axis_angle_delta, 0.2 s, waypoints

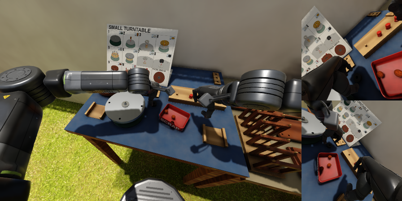R 441 -152 103, 1 0 -100, 96 30 1, 29, tips 16 17 107, 16 77 107, 6 44 74, -10 40 66, -22 39 60. L 523 37 41, 0 0 -100, -97 24 0, 27, tips 15 -17 124, 15 -76 125, 6 -43 74, -10 -40 66, -21 -39 60. Base. Head 6 40. Camera 157 7 464, 65 8 -76, 10 -100 -2

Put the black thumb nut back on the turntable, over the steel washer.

right gripper: 2.9; thumb: 0.0 -0.1 0.0; index: 0.0 0.0 0.0; middle: 0.0 0.0 0.0; ring: 0.0 0.0 0.0; little: 0.0 0.0 0.0
left position: 0.1 0.0 -1.7; gripper: 2.7; thumb: 0.0 0.0 0.0; index: 0.0 0.0 0.0; middle: 0.0 0.0 0.1; ring: 0.0 -0.1 0.0; little: 0.1 0.0 0.0
base: 0.0 0.0 0.0
